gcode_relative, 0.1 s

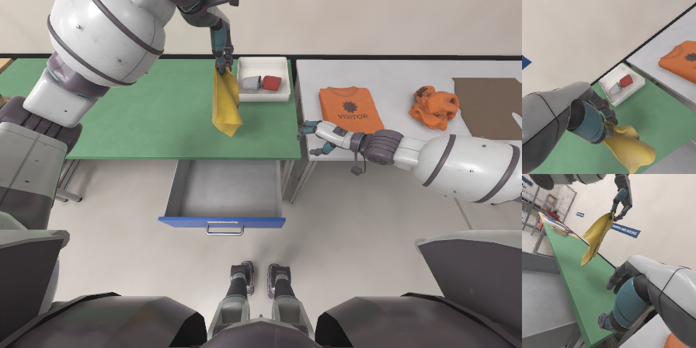R 528 -180 953, 28 39 -88, 61 63 48, 55, tips 21 20 153, 30 96 154, 5 96 154. L 644 115 1184, -9 1 -100, -99 10 9, 0, tips 18 -51 153, 35 -64 154, 5 -68 154. Base. Head 0 63. Camera 110 0 1515, 45 0 -89, 0 -100 0

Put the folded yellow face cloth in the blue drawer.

T1 G91 G1 X4.4 Y1.6 Z3.2 A1.0 B0.9 C-0.1 S55.5
T2 G91 G1 X-0.8 Y0.5 Z-0.1 A0.2 B0.0 C-1.8 S0.0
